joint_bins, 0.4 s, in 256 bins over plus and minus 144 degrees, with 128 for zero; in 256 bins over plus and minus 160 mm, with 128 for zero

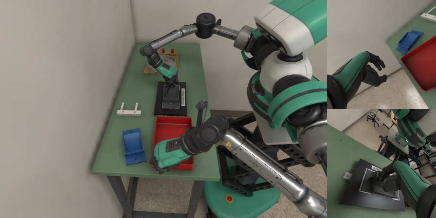R joints 109 34 -108 72 131 -108 -130, 477 -186 71, -5 0 -100, -98 19 5, 0, tips 15 39 124, 23 54 125, 6 54 126, -10 43 56, -22 41 51. L joints 49 89 -23 125 77 -74 37, 464 332 168, 0 1 -100, -100 1 0, 21, tips 15 -29 124, 24 -65 125, 6 -64 125, -10 -40 66, -22 -39 60. Torso joints 211. Base. Camera 448 622 695, 6 -70 -71, -100 -7 -2

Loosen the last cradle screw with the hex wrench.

128 128 128 128 128 128 128 0 128 128 128 128 128 128 128 128 128 128 128 128 128 128 128 128 128 128 128 128 128 128 55 128 128 128 128 128 128 128 128 128 128 128 128 128 128 128 128 128 128 128
